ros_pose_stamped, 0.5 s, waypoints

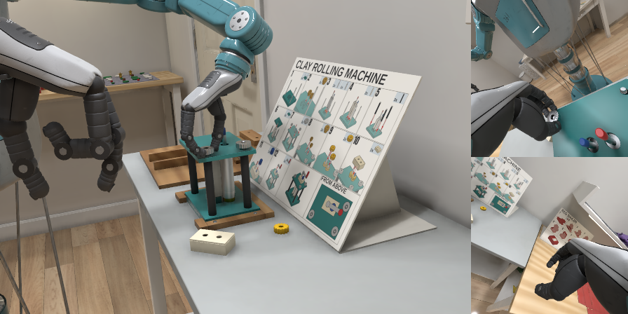R 448 -303 263, 0 0 -100, 97 26 0, 24, tips 15 19 125, 15 74 125, 6 43 74. L 432 181 149, 0 -1 -100, 66 75 -1, 18, tips 15 -30 124, 24 -64 125, 5 -63 124. Base. Camera 668 -664 393, -20 93 -29, 98 19 -8
right_pose: {position: {x: 0.4481, y: -0.3030, z: 0.2626}, orientation: {x: -0.610, y: -0.792, z: -0.002, w: 0.000}}
right_gripper: {position: 0.0245}
right_thumb: {thumb_x: 0.0149, thumb_y: 0.0194, thumb_z: 0.1247}
right_index: {index_x: 0.0154, index_y: 0.0744, index_z: 0.1253}
right_middle: {middle_x: 0.0061, middle_y: 0.0434, middle_z: 0.0741}
left_pose: {position: {x: 0.4318, y: 0.1808, z: 0.1490}, orientation: {x: 0.351, y: 0.936, z: -0.003, w: 0.001}}
left_gripper: {position: 0.0185}
left_thumb: {thumb_x: 0.0154, thumb_y: -0.0300, thumb_z: 0.1235}
left_index: {index_x: 0.0244, index_y: -0.0637, index_z: 0.1253}
left_middle: {middle_x: 0.0051, middle_y: -0.0633, middle_z: 0.1245}
base: {forward: 0.0000, left: 0.0000, turn_left: 0.000}

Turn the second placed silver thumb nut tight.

right_pose: {position: {x: 0.4481, y: -0.3025, z: 0.2626}, orientation: {x: -0.610, y: -0.792, z: -0.002, w: 0.000}}
right_gripper: {position: 0.0248}
right_thumb: {thumb_x: 0.0150, thumb_y: 0.0191, thumb_z: 0.1247}
right_middle: {middle_x: 0.0065, middle_y: 0.0440, middle_z: 0.0742}
left_pose: {position: {x: 0.4321, y: 0.1816, z: 0.1492}, orientation: {x: 0.421, y: 0.907, z: -0.001, w: 0.000}}
left_gripper: {position: 0.0034}
left_thumb: {thumb_x: 0.0162, thumb_y: -0.0540, thumb_z: 0.1146}
left_index: {index_x: 0.0213, index_y: -0.0488, index_z: 0.1205}
left_middle: {middle_x: 0.0057, middle_y: -0.0528, middle_z: 0.1201}
base: {forward: 0.0000, left: 0.0001, turn_left: 0.000}
